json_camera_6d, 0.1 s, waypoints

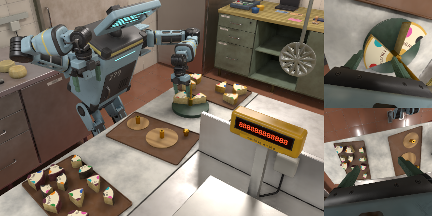R -318 -106 1351, 1 84 54, 58 -44 68, 110. L 119 -85 1851, 13 89 44, 72 22 -66, 81. Base. Camera 1003, -1 -84 -54
{"right": {"position": [-0.318, -0.106, 1.351], "rotation": [-0.812, -0.308, 0.496, 0.583, -0.443, 0.681], "gripper": 0.110}, "left": {"position": [0.119, -0.085, 1.851], "rotation": [0.683, -0.399, 0.611, 0.719, 0.224, -0.658], "gripper": 0.081}, "base": [0.000, 0.000, 0.000]}

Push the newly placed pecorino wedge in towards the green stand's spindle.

{"right": {"position": [-0.318, -0.107, 1.350], "rotation": [-0.813, -0.308, 0.495, 0.583, -0.443, 0.681], "gripper": 0.110}, "left": {"position": [0.122, -0.084, 1.849], "rotation": [0.683, -0.400, 0.610, 0.719, 0.222, -0.659], "gripper": 0.080}, "base": [0.000, 0.000, 0.000]}
